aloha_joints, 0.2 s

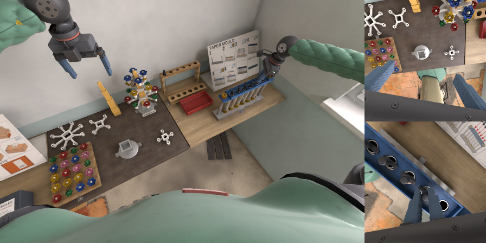R joints 60 70 -76 96 88 -69 -51, 738 -515 215, 6 20 -98, 97 -26 0, 12. L joints 75 60 -67 130 -90 102 -111, 588 251 471, 0 0 -100, 0 -100 0, 110. Torso joints 948. Base. Camera 132 -10 841, 52 -6 -85, -12 -99 0
[1.300, 1.047, -1.175, 2.270, -1.576, 1.775, -1.945, 1.00, 1.045, 1.217, -1.322, 1.675, 1.529, -1.201, -0.898, 0.11, 0.948, 0.000, 0.000, 0.000]

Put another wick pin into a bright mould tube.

[1.300, 1.046, -1.175, 2.270, -1.576, 1.776, -1.945, 1.00, 1.044, 1.216, -1.322, 1.674, 1.529, -1.200, -0.898, 0.22, 0.947, 0.000, 0.000, 0.000]
